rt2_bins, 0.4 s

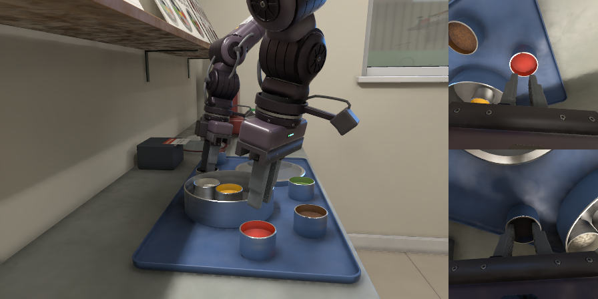R 566 -132 48, 18 10 -98, -51 86 0, 28. L 430 164 98, 18 -11 -98, 50 87 0, 17. Base. Camera 423 607 280, 13 -96 -24, -99 -13 -1

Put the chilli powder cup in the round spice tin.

0 128 128 153 128 128 128 181 128 128 128 128 128 128 216 128 128 128
